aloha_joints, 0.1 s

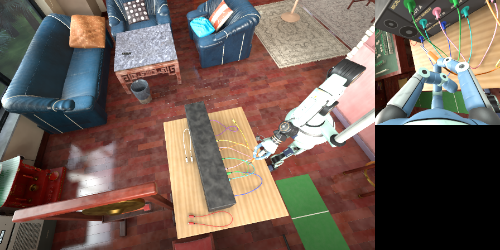R joints -22 11 119 -62 4 -131, 529 202 233, 64 21 -74, -60 -46 -65, 13, tips 0 28 100, 7 3 145, -6 3 145. Torso joints 304. Base. Camera 932 465 1254, -4 -51 -86, -97 24 -9
[-0.380, 0.199, 2.079, -1.087, 0.071, -2.282, 0.09, 0.000, 0.028, 0.100, 0.007, 0.003, 0.145, -0.006, 0.003, 0.145, 0.304, 0.000, 0.000, 0.000]

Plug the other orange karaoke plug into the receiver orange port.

[-0.379, 0.228, 2.005, -0.931, 0.158, -2.348, 0.12, 0.000, 0.028, 0.100, -0.010, 0.002, 0.136, 0.011, 0.002, 0.136, 0.304, 0.000, 0.000, 0.000]
